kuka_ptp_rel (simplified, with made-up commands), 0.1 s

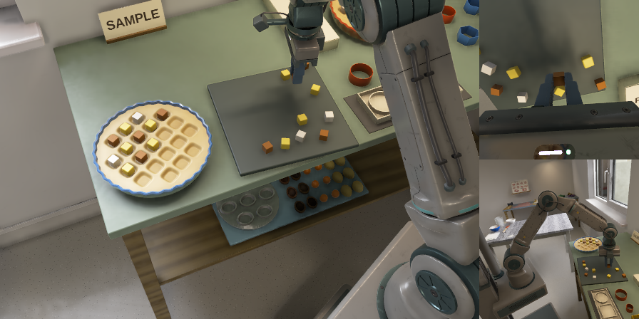R joints 13 37 -20 94 16 51 -90, 544 -249 72, 0 0 -100, 78 -63 0, 16. Torso joints 456. Camera 107 407 829, 40 -43 -81, -73 -68 1

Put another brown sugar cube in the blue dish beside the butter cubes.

PTP_REL {A1 -3.62, A2 -0.30, A3 -1.71, A4 0.04, A5 1.00, A6 0.65, A7 4.44}
GRIP(14.8)
